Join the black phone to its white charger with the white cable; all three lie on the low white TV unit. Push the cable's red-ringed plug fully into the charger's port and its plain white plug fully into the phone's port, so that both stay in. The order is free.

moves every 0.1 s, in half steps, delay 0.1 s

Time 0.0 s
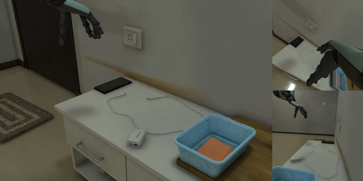C526 R452563472500600500572500570096t515488623i526605624m505606625r484606622l460602603e371504471

hold
Rm500498500
Rm500481499r501490501l500498501
Rm500456485r504458494l505476507
Rm500445462r505437467l511447495
Ri500499500m500459456r503449447l512440467
Rm500482469r501478457l507462454
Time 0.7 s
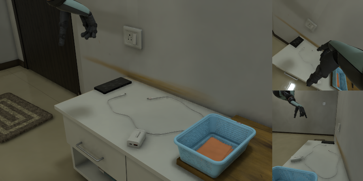C526 R452563472500600500572500570076t515488623i526605624m505553599r489550603l469561606e371504471

Rr500496479l502490466
Ri500501500m500499494r500499493l499501485
Rm500500495r500500495l500501494
Rl500500496
R503500500500502500500
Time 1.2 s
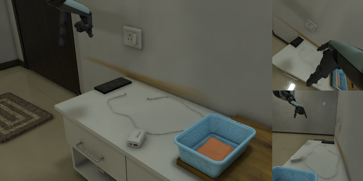C526 R452563472500600500572500570072t515488623i526605624m505544574r489540567l473538561e371504471

R508500501500504500500
R513500503502506499500
R518500503503508500500
R524500504503510500500
R531500503504512499500
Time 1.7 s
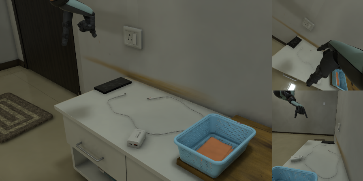C526 R456563472500600501575499566072t515488623i526605625m505544574r489540566l473538560e372504472

R532502504504516499500
R535502502503518497500
R538502502503518497500
R541502499504520499500
R544502500504524499500
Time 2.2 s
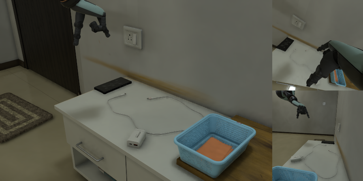C526 R466564473501600505585496553072t515488623i526605625m505544574r489540566l473538560e374504472

R546504498503526497500
R544508497503526497500
R545508494502528499500
R545508491502530499500
R542510488502532499500
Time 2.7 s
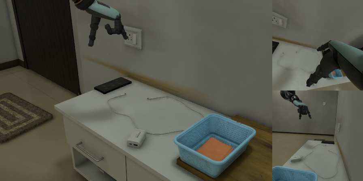C526 R478565472503600508595495529072t515488623i526605625m505544574r489540566l473538560e376504474

R540512485499532498500
R536512483499532498500
R531512484499534498500
R529510481496534498500
R524508482494534500500
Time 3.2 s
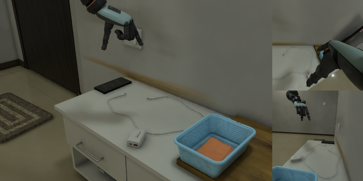C526 R489569467506600506600494495072t515488623i526605625m505544574r489540566l473538560e380503478

R521506485496536501500
R518502487497536503500
R515498490497534503500
R512496495497534503500
R506496500497534503500
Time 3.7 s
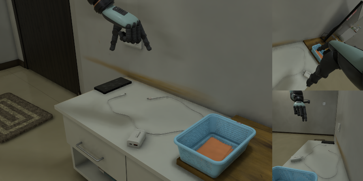C526 R494569463506600502593496463072t515488623i526605625m505544574r489540566l473538560e385501482

R501494502496532501500
R497492503496532501500
R492492506498530501500
R492492509498528501500
R489492509498528501500
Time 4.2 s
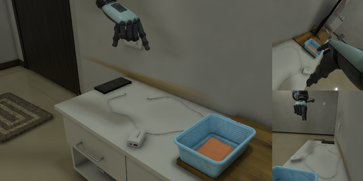C526 R493567464505600499580495440072t515488623i526605625m505544574r489540566l473538560e389500486

R485492513498528501500
R482492513497526500500
R482490513497522500500
R482492513498520501500
R482494513498520501500
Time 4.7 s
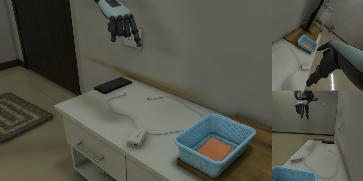C526 R489565467505600496563494422072t515488623i526605625m505544574r489540566l473538560e392498492

R482494513498518501500
R483492511500514500500
R485494510500512500500
R488496507498510501500
R491498508498508501500
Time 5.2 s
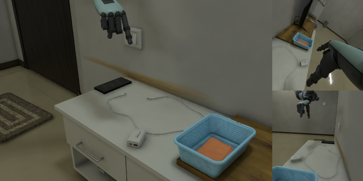C526 R484563471505600495550494414072t515488623i526605625m505544574r489540566l473538560e394497496

R494498505500506500500
R497498503500504500500
hold
hold
hold
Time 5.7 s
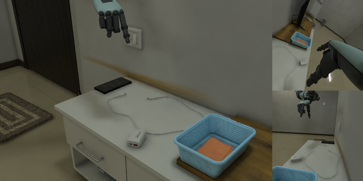C526 R483563471504600495547493412072t515488623i526605625m505544574r489540566l473538560e395496497

R497514500t500501500i500498500
R498530501t500504501i500495501
R499536498t500508501i499493501
R500530500t500510501i499491501
R500518500t500511500i499490500
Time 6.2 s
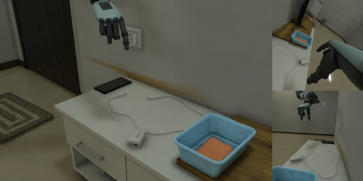C526 R483569471504600495547493412060t515496624i525597626m505544574r489540566l473538560e395496497

Rt500510497i499489496
Rt500511491i499490491
R500500500t500510487i499490487
Rt500510487i499491488
Rt500510492i499491493 B501501500
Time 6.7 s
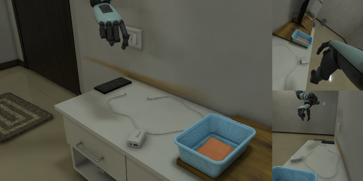C526 R483570471504600495547493412035t515512614i524580615m505544574r489540566l473538560e395496497

Rt500510497i499491497 B506507500
Rt500510499i499490499 B515516500
Rt500505500i499495500 B524526500
Ri499495500 B531535499
B537541499
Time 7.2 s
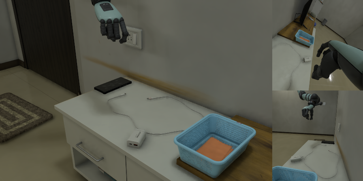C526 R482570485504600495547494412016t515525609i523567610m505544574r489540566l473538560e395496511

Rt500501500 B540543500
Rt500502500 B540544500
Rt500503500 B538542499
Rt500500499i500498499 B534538499
Ri500499500 B528531500
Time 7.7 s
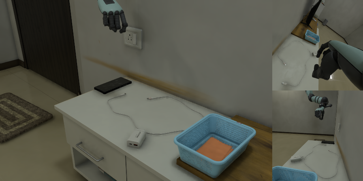C526 R481570515504600495547494412012t516527609i523565610m505544574r489540566l473538560e394496538

Rt500499500 B521523500
Rt500503499i500498499m500500499r500500499l500500499 B511513500
Rt500502500i500501500m500500501r500500499l500499500
Rm500500501r500500501
Rr500500501
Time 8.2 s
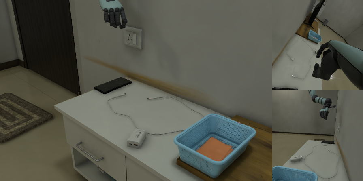C526 R481570525504600494546493412011t516528608i522564609m505544575r489540566l473537560e393496552

hold
Rl500501500
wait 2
R500502500
R500506500e500506500
R500514500e500516500
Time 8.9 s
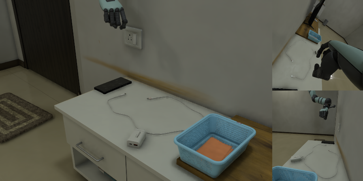C526 R481570526504600495547493412011t516528608i523565610m505544575r489540567l473538560e393496552

R500524500e500526500
R500534500e500534500
R500540500e500538500
R500548500e502540499
R500548500e502540499
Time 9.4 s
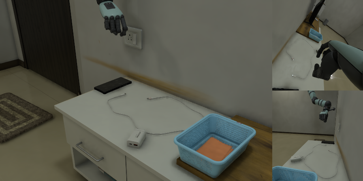C526 R481578526504600495547493412011t516528608i523565610m505544575r489540567l473538560e393504552

R500546500e500540500
R500542500e500540500
R500540500e500540500
R500536500e500540500
R500538500e500540500
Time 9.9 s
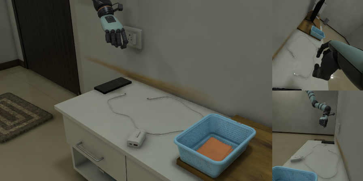C526 R481591526504600495547493412011t516528608i523565610m505544575r489540567l473538560e394515552

R500540500e500540500
R500542500e500540500
R500538500e500540500
R500540500e500540500
R500540500e500540500
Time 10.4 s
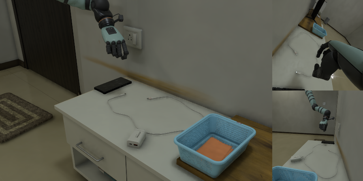C526 R481603526504600495547493412011t516528608i523565610m505544575r489540567l473538560e394528552

R500538500e500540500
R500538500e500540500
R500542500e500540500
R500542500e500540500
R500540500e500540500
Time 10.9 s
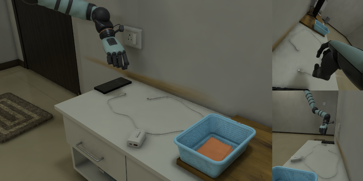C526 R481614526504600495547493412011t516528608i523565610m505544575r489540567l473538560e394539552

R500538500e500540500
R500536500e500540500
R500536500e500540500
R500540500e500540500
R500542500e500540500
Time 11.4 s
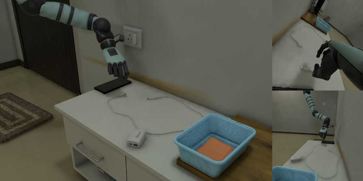C526 R481625526504600495547493412011t516528608i523565610m505544575r489540567l473538560e394550552

R500540500e500540500
R500534500e498540501
R500526500e497540500
R500516500e497528500
R500506500
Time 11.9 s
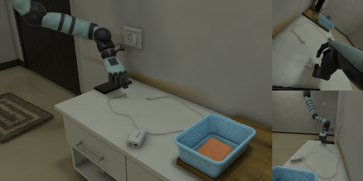C526 R481634526504600495547493412011t516528608i523565610m505544575r489540567l473538560e393561552

hold
hold
R500502500
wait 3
R500502503
hold
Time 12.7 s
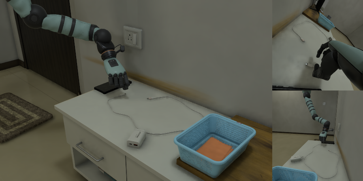C526 R481635526504600495547493412011t516528608i523565610m505544575r489540567l473538560e393561552

hold
hold
R495516504
R492532506
R491536505
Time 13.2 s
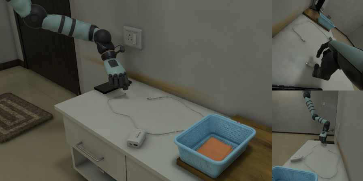C526 R481636526504600495547493412011t516528608i523565610m505544575r489540567l473538560e393561552

R495530504
R498522501
R498514501
R500508500
hold
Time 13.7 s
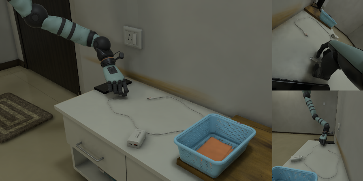C526 R479644527504600495547493412011t516528608i523565610m505544575r489540567l473538560e394560552

hold
hold
hold
R500502500
R500504500
R500504500
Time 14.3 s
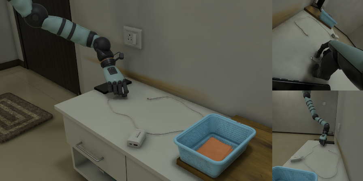C526 R479644527504600495547493412011t515528608i523565610m505544575r489540567l473538560e394560552

R499506498t500500501
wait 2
Rt501503501i500497500
R499504498t501504501i500495500
hold
R499502498t500503501i499495500
Ri500495500
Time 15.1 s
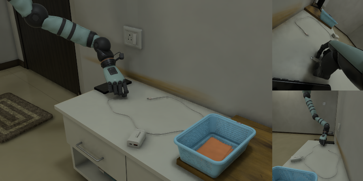C526 R479644527504600495547494412006t516531608i522561610m505544575r489540567l473538560e394560552

Rt500502500i500495500
Rt500503500i500495500
Rt500503501i500495500
Rt500499500i500499499m500500499
R497504500t501502499i500497498m500500498r500500498l500500499
R497506500t501503498i500497497m500500497r500500497l500500497
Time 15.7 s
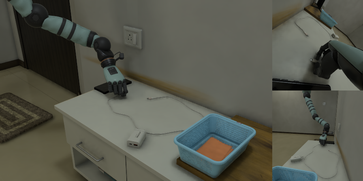C526 R479644527504600495547493412000t515534608i521554610m505544575r489540567l473538560e394560552

Rt500504499i499496498m500500497r500500497
Rt500504499m500500497r500500497
Rt500505499i499495497m500500497r500500497l500500498
Ri500494497m500500497r500500497l500500498
Rm500500497r500500497l500500498
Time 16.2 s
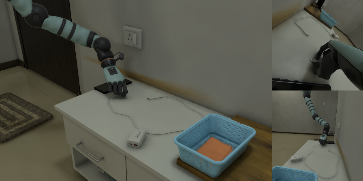C526 R479644527504600495547493412000t515534607i522554609m505544569r489540562l473538556e395560552

R499506498m500500497r500501497l500500498
hold
Rm500500497r500501498l500501498
R496504498
Rt502505499m500501497r500501498l500501498
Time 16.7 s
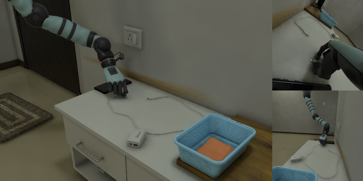C526 R480644528504600495547494412000t515534607i521554609m505544565r488541558l473538553e395560552

hold
hold
R499492498t501508497i499492495r500501500l500501499
R496480498t501510496i499491494r500501500
R483470499499498498500t502510496i499490494
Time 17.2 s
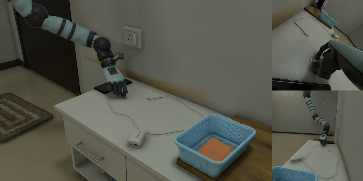C526 R479643527504600495547494412000t515534608i521554609m505545563r488542556l472539551e394560552

R466466500
R434478496500498500500t503510496
R410494492502496499500
R397502492
R396502494500496500500
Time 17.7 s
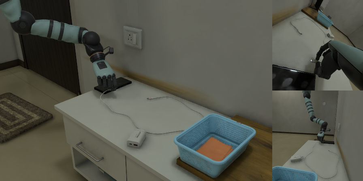C526 R466637527506600495549493413000t514535608i521553610m505545563r488543556l472540551e377568549

R409504498500496500500
R426508499500498500500
R464516510500498500500
R503524519
R520520520
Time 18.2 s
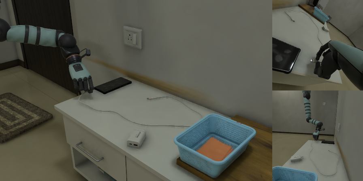C526 R444640527506600495551493414000t514535608i521553610m505545563r488543556l472540551e357572543

R517514514
R506510508
R504504505
hold
R503500503
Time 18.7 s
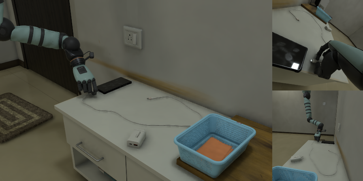C526 R448643530506600495551493414000t514535608i521553610m505545563r488543556l472540551e360571545

hold
hold
hold
hold
hold
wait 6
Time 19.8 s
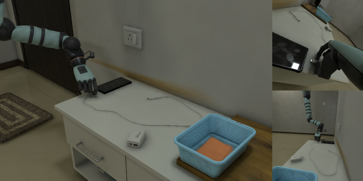C526 R448643530506600496551493414000t514535608i521553610m505545563r488543556l472540551e360571545

hold
R503502503503506500500
R506502508506512500500
R508500509506512500500
R508502509506512500500
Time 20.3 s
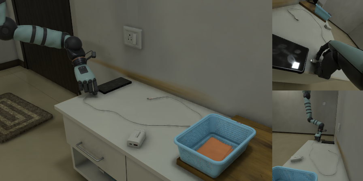C526 R449643531506600498546495411000t514535608i521553610m505545563r488543556l472540551e362571546

R505502506504512502500
R504502505504510502500
R504502505504506502500
hold
R500500500500502500500t504510496
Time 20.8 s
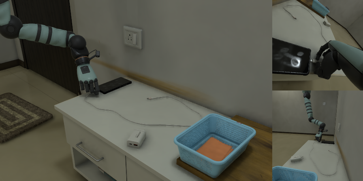C526 R450644533504600501539500408000t514535608i521553610m505545563r488543556l472540551e367570548

hold
hold
hold
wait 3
R500500500500498500500
R500500500499496498500
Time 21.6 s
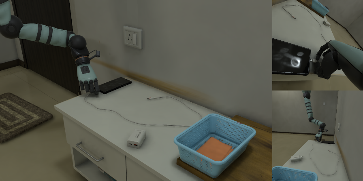C526 R450644533505600501538499407000t515535608i521554610m505545563r488543556l472540551e368570548

R500500500499496498500
hold
R500500500502498499500
hold
R497500500500498500500
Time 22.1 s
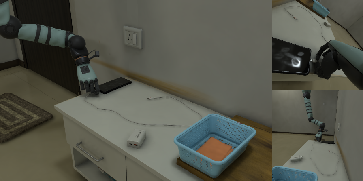C526 R450643533506600501541499409000t515535608i521554610m505545563r488543556l472540551e366570548

hold
R501500502
hold
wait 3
R500500500499500498500
R500500500497500500500
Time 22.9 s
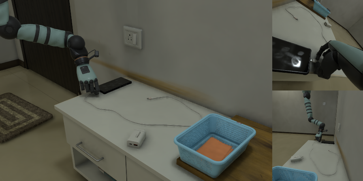C526 R450644533506600501541499409000t515535608i521554610m505545563r488543556l472540551e366570547

hold
hold
R500500500497500500500
hold
hold
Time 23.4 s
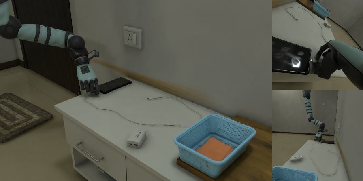C526 R450644533506600499541497409000t515535608i521554610m505545563r488543556l472540551e366570548

hold
hold
hold
hold
hold
hold
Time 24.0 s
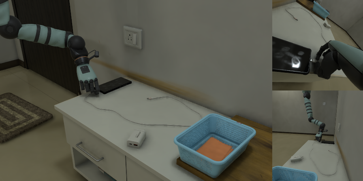C526 R450644533506600499541497409000t515535608i521554610m505545563r488543556l472540551e366570548

R500500500502500499500
hold
R499500498502500499500
R500500500502500496500
hold
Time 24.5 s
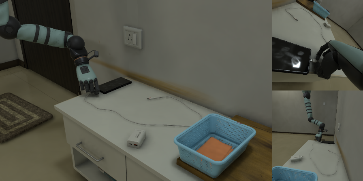C526 R450644533508600500541497409000t515535608i521554610m505545563r488543556l472540551e365571547

hold
hold
hold
hold
hold
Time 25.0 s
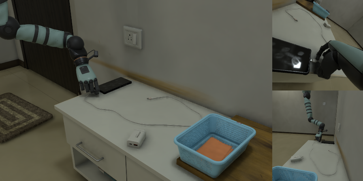C526 R450644533508600500541497409000t515535608i521554610m505545563r488543556l472540551e364571547

hold
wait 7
R500500500501500502500
hold
R500500500
hold
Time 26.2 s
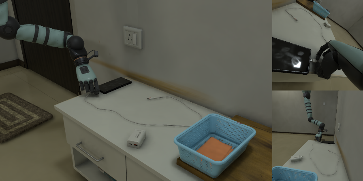C526 R450644533508600501541498409000t515535608i521554610m505545563r488543556l472540551e365571547

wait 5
R501500502499500498500
hold
R501500502
R507500505499498498500
R512498511
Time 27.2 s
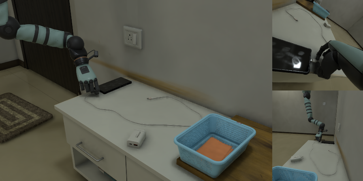C526 R450644534508600500541497409000t515535608i521554610m505545563r488543556l472540551e365571547

R518498519
R524500522
R521500519
R516500513
R511500509
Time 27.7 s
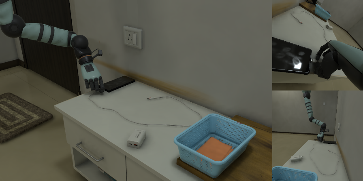C526 R455644538509600500542496409000t515535608i521554610m505545563r488543556l472540551e370569550

R508500506501498502500
hold
R500500500500500500500
hold
hold
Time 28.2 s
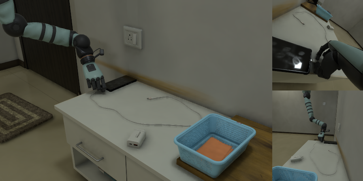C526 R457644539508600500543497410000t515535608i521554610m505545563r488543556l472540551e371569551

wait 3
R500500500
R504500502
R505500503
R507500505
R505500506501500502500
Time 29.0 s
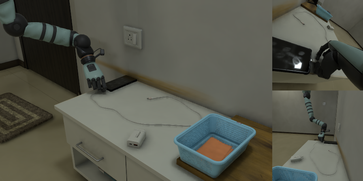C526 R457644540508600500543497410000t515535608i521554610m505545563r488543556l472540551e372569551

R505498506
R508498506
R508500509
R508498509
R501498502t505510495i499489493
